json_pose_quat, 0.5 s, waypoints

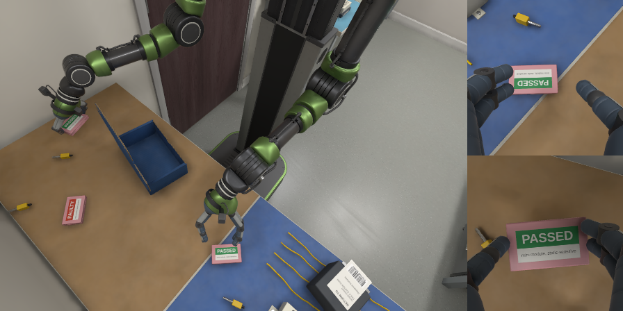R 593 -444 894, 9 -41 -91, -95 -31 5, 81, tips 0 -48 145, 12 46 147, -12 53 146. L 571 225 904, 48 42 -77, 59 -81 -8, 69, tips 0 44 146, 12 -42 146, -12 -42 147. Base. Camera 713 294 1620, -46 -25 -85, -61 79 10
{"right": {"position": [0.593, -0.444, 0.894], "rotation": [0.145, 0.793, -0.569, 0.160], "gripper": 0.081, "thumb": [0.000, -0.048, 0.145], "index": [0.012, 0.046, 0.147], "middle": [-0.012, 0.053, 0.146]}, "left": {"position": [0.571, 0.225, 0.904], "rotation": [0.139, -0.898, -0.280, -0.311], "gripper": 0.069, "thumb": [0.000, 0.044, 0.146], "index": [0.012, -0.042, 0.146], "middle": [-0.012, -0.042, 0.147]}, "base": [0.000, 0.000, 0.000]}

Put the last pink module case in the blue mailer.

{"right": {"position": [0.592, -0.444, 0.895], "gripper": 0.066, "thumb": [0.000, -0.013, 0.138], "index": [0.012, 0.019, 0.143], "middle": [-0.012, 0.019, 0.142]}, "left": {"position": [0.571, 0.233, 0.890], "rotation": [0.135, -0.899, -0.296, -0.293], "gripper": 0.102, "thumb": [0.000, 0.061, 0.146], "index": [0.012, -0.059, 0.146], "middle": [-0.012, -0.059, 0.147]}}
